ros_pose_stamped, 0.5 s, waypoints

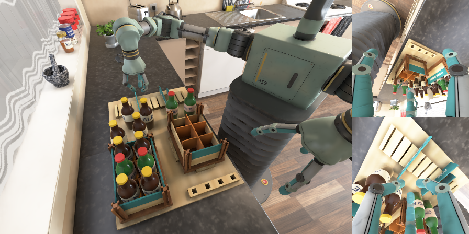R 467 -424 160, 0 0 -100, -97 25 1, 28, tips 0 -22 146, 19 11 146, -19 11 147. L 409 164 242, 3 -34 -94, 83 53 -17, 142, tips 0 82 147, 71 -41 147, -71 -40 147. Base. Camera 743 155 607, -45 -53 -72, -75 66 -2
right_pose: {position: {x: 0.4669, y: -0.4245, z: 0.1601}, orientation: {x: 0.613, y: -0.790, z: -0.003, w: 0.000}}
right_gripper: {position: 0.0280}
right_thumb: {thumb_x: 0.0000, thumb_y: -0.0218, thumb_z: 0.1462}
right_index: {index_x: 0.0194, index_y: 0.0108, index_z: 0.1463}
right_middle: {middle_x: -0.0189, middle_y: 0.0112, middle_z: 0.1468}
left_pose: {position: {x: 0.4094, y: 0.1636, z: 0.2422}, orientation: {x: 0.461, y: 0.871, z: -0.144, w: 0.092}}
left_gripper: {position: 0.1421}
left_thumb: {thumb_x: 0.0000, thumb_y: 0.0824, thumb_z: 0.1469}
left_index: {index_x: 0.0707, index_y: -0.0407, index_z: 0.1466}
left_middle: {middle_x: -0.0706, middle_y: -0.0405, middle_z: 0.1469}
base: {forward: 0.0000, left: 0.0000, turn_left: 0.000}

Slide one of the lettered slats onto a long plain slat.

right_pose: {position: {x: 0.4670, y: -0.4672, z: 0.0763}, orientation: {x: 0.552, y: -0.834, z: -0.001, w: 0.000}}
right_gripper: {position: 0.0279}
right_thumb: {thumb_x: 0.0000, thumb_y: -0.0216, thumb_z: 0.1461}
right_index: {index_x: 0.0193, index_y: 0.0107, index_z: 0.1462}
right_middle: {middle_x: -0.0181, middle_y: 0.0111, middle_z: 0.1463}
left_pose: {position: {x: 0.4095, y: 0.1634, z: 0.2422}, orientation: {x: 0.458, y: 0.872, z: -0.144, w: 0.094}}
left_thumb: {thumb_x: 0.0000, thumb_y: 0.0823, thumb_z: 0.1469}
left_index: {index_x: 0.0714, index_y: -0.0408, index_z: 0.1469}
left_middle: {middle_x: -0.0710, middle_y: -0.0406, middle_z: 0.1467}
base: {forward: 0.0000, left: 0.0002, turn_left: 0.000}
